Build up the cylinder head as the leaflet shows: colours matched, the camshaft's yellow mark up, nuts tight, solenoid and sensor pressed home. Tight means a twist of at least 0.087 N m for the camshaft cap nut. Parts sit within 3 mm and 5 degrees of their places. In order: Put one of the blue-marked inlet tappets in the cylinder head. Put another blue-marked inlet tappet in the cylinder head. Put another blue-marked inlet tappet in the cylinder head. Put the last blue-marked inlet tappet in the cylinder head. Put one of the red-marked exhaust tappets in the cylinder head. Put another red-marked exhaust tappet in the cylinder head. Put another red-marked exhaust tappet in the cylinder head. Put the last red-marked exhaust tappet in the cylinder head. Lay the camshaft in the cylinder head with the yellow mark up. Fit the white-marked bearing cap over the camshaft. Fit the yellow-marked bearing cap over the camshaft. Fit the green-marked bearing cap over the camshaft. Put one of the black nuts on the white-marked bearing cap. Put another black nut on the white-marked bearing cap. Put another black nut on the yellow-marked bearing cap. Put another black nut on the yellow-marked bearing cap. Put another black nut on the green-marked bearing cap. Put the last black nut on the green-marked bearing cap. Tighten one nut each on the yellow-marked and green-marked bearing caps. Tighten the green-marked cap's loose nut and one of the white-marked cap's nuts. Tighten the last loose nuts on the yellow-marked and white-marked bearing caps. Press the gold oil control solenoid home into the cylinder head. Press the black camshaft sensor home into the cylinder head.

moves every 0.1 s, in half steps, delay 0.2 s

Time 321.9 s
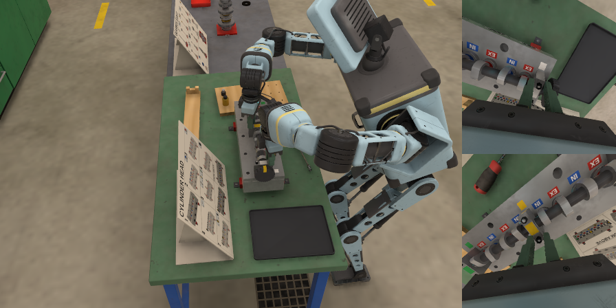C546 R510765544500600500470500405020e534720616 L524766497500600500523500403021e559687431

hold
hold
hold
R500500500500526500500 L500500500500524500500
R500500500500574500500 L500500500500564500500
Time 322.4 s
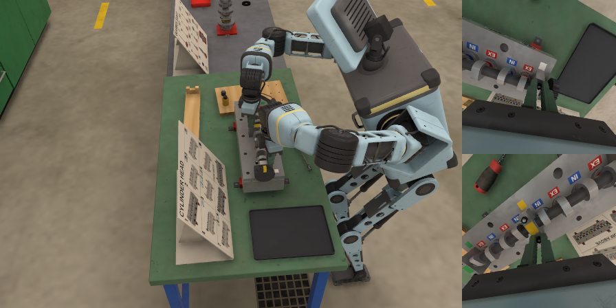C546 R510765544500600500471500404009e534720616 L524766497500600500523500403009e559687431

R500500500500606500500 L500500500500592500500
R501500502500616500500 L500500500500602500500e497516492
R501500502500618500500e500494500 L500500500500604500500
R501500502499618498500 L500500500500604500500
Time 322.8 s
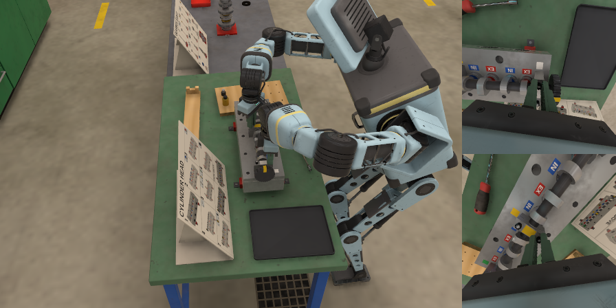C546 R510765544500600500432500427009e534720616 L524766496500600500483500401009e559690430

R501500502499618498500 L500500500500604500500
R501500502500618500500 L500500500500604500500
R501500502500618500500 L500498500500604500500e498514494
R501500502500616500500e500492500 L500498500500604500500
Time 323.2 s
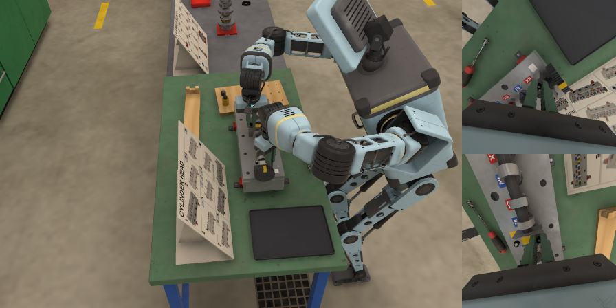C546 R510765544500600500400500505009e534720616 L524766496500600500419500441009e558694429

R503500501499618498500 L500498500500604500500
R503500501499618498500 L500498500500604500500
R503500501501618497500 L500498500500604500500e498512497
R503500501501616497500 L500498500500604500500
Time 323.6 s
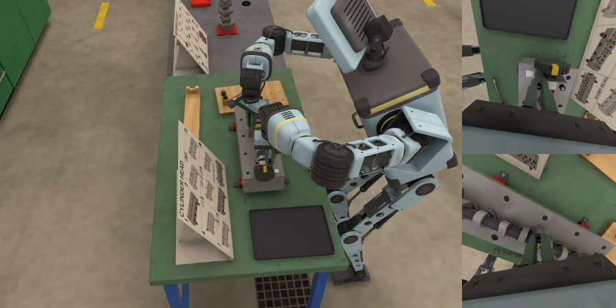C546 R509765544500600500431500572009e534719617 L524766496500600500400500504009e557697427

R503500501499618498500 L500498500500604500500
R503500501499620498500 L500498500500604500500
R503500501499620498500e500490500 L500498500498604501500e499508498
R503500501499616498500 L502498499498604501500
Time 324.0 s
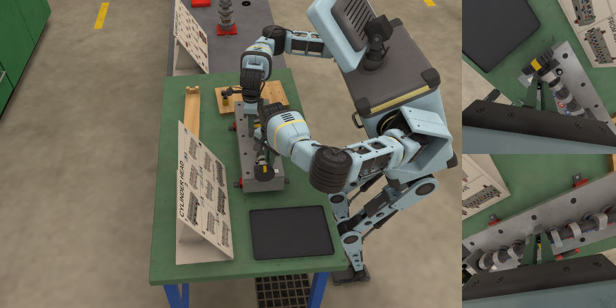C546 R509765544500600500522500598009e534719617 L524766496500600500438499579009e557701426

R503500501499618498500 L502498499500606500500
R503498501499618498500 L502498499500604500500e501506497
R502498499500594500500 L502498499498582501500
R502498499502546499500 L502498499497540499500
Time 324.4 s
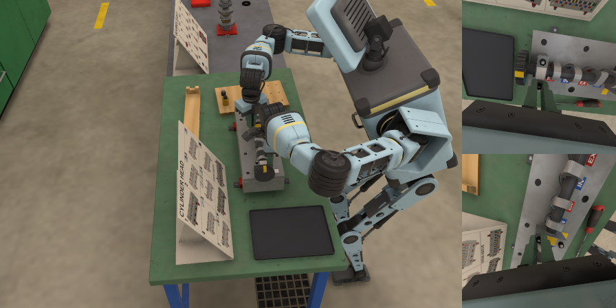C546 R510765544500600500589500546009e534718617 L524767497499600501511499599009e556704426

hold
L502498499500500500500
hold
hold
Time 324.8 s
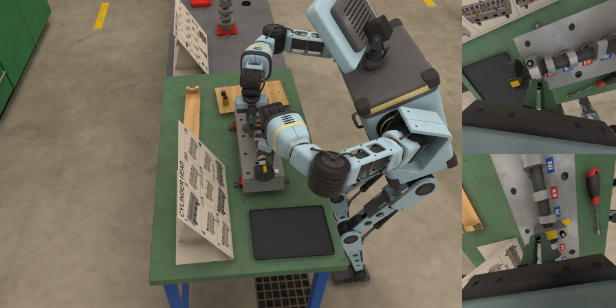C546 R510765544500600500600500505009e534717616 L524767497500600500547500589009e556704426

R502498499500500500510 L502498499500500500510
R502498499500500500509 L502498499500500500509
hold
hold
R498502501500474500500 L498502501500474500500
